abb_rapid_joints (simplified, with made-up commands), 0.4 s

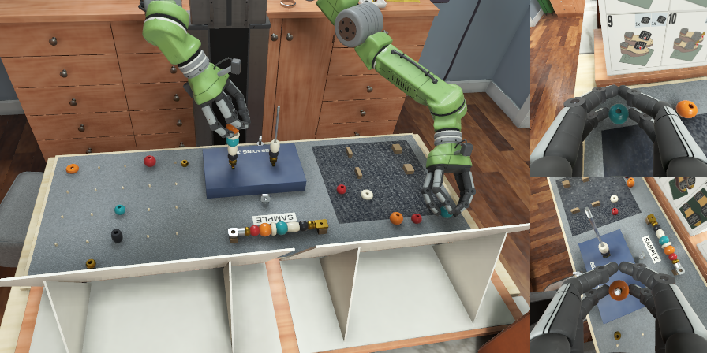R joints -3 -24 85 52 72 -118 71, 522 -38 176, 20 54 -82, 94 -34 0, 0, tips 18 -7 146, 18 8 146, -18 20 146, -18 -20 146. L joints 31 17 38 27 63 -54 40, 718 425 54, 81 -14 -57, -17 -99 0, 0, tips 18 5 146, 18 -7 146, -18 -20 147, -18 20 147. Torso joints 798. Base. Camera 1249 -132 757, -69 16 -71, 16 99 6
T_ROB_R: MoveAbsJ [-3.4,-24.5,84.7,52.5,71.7,-118.2,71.4], v10, fine, tool0;
T_ROB_R: g_MoveTo 0.0;
T_ROB_R: Set_thumb [18.4,-7.1,145.6];
T_ROB_R: Set_index [18.4,8.4,145.8];
T_ROB_R: Set_middle [-18.4,20.2,146.1];
T_ROB_R: Set_ring [-18.4,-20.3,146.2];
T_ROB_L: MoveAbsJ [31.2,17.2,37.6,27.5,62.6,-53.9,40.1], v10, fine, tool0;
T_ROB_L: g_MoveTo 0.0;
T_ROB_L: Set_thumb [18.4,5.3,146.3];
T_ROB_L: Set_index [18.4,-7.2,146.4];
T_ROB_L: Set_middle [-18.4,-19.8,146.7];
T_ROB_L: Set_ring [-18.4,20.5,146.6];
Set_torso [798.0];
Set_base [0.0,0.0,0.0];

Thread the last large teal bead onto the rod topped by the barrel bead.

T_ROB_R: g_MoveTo 41.8;
T_ROB_R: Set_thumb [18.4,-28.0,146.8];
T_ROB_R: Set_index [18.4,29.1,147.0];
T_ROB_R: Set_middle [-18.4,26.9,147.1];
T_ROB_R: Set_ring [-18.4,-26.9,147.2];
T_ROB_L: MoveAbsJ [30.5,5.2,52.7,34.3,67.5,-71.9,45.8], v300, fine, tool0;
T_ROB_L: Set_thumb [18.3,2.1,144.5];
T_ROB_L: Set_index [18.4,-2.1,144.2];
T_ROB_L: Set_middle [-18.4,-15.4,145.5];
T_ROB_L: Set_ring [-18.4,15.7,145.5];
